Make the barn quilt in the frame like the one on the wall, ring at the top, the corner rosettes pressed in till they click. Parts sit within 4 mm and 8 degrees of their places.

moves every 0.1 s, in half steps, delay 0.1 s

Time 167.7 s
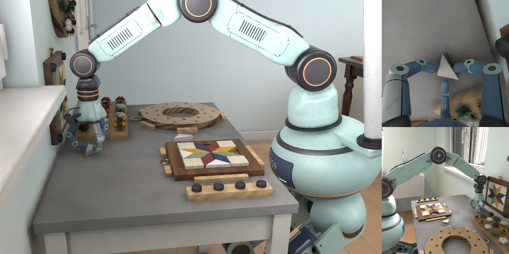C519 R428614517500600500440500580037t500474633i523513633m477513632e505509521

hold
hold
Rt500510500i495498500m509495501
hold
Rt500505500i495498500m504498500
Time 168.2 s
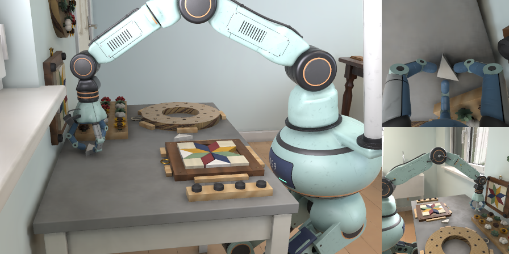C519 R428614517500600500440500580030t500478633i521512633m480511633e505510521

Rt500502499i495497499m504498499
Rt500499498i497498498m503498497
Rm504498498
Rt500500499
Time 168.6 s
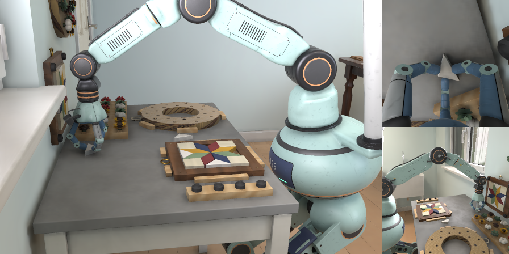C519 R428614517500600500440500580024t500480632i519510633m483509633e505510521

hold
hold
R500492500
R500482500500502500500
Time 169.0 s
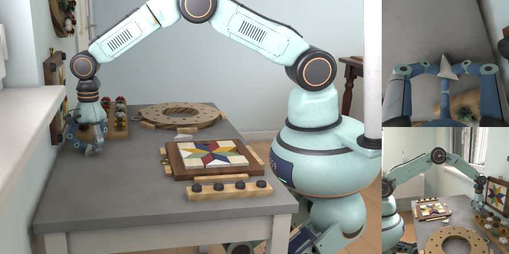C519 R428613517500600500440500580024t500480632i519510632m484508633e505509521

R506468500500516500500
R516458500500530500500
R538454502500534500500m502499499
R563454504500536500500
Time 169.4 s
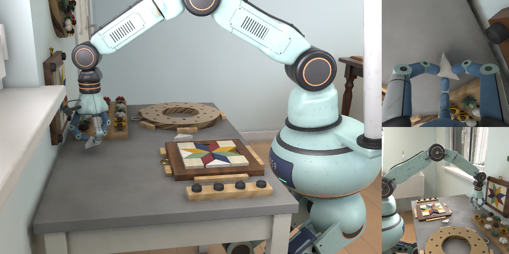C519 R433605517500600500455500590024t500480632i519511633m484508633e509501522

R575464502500536500500
R578476502501536498500
R581488502500536497500t500502499i498498499
R585494503498536499500m503499498
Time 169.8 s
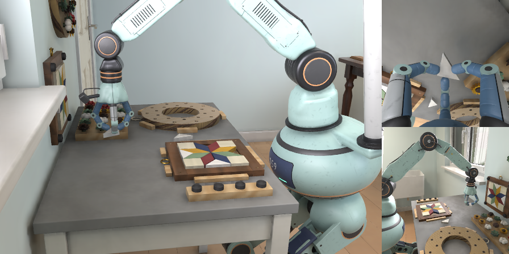C519 R450600517500600500482500598024t500480632i519511633m484508633e521487522

R587496504500536500500
R588498503501536498500t500501499m502499499
R587500501500536497500t500502499m502499499
R585500503500536497500t500501499
